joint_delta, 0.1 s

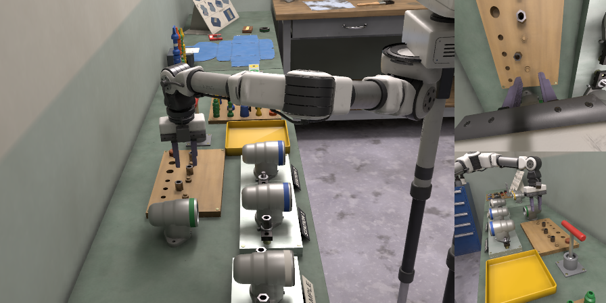R joints -47 107 97 94 73 82 37, 780 3 121, 0 -1 -100, -99 -15 0, 32. Torso joints 625. Base. Camera 600 1145 746, 6 -88 -46, -100 -4 -5

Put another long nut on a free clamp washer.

R563478542444518470354500 B500500500
